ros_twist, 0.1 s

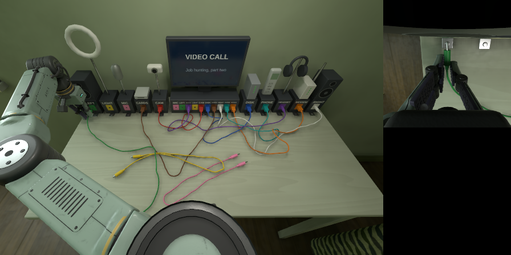R 754 470 51, 15 0 -99, 2 -100 0, 11. Base. Head 0 50. Camera 233 0 571, 65 0 -76, 0 -100 0

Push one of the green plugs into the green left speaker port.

twist: {linear: {x: 0.015, y: 0.001, z: 0.000}, angular: {x: 0.00, y: 0.00, z: 0.00}}
gripper: {position: 0.001}
cmd_vel: {linear: {x: 0.000, y: 0.000}, angular: {z: 0.00}}
head: {pan: 0.00, tilt: 0.00}
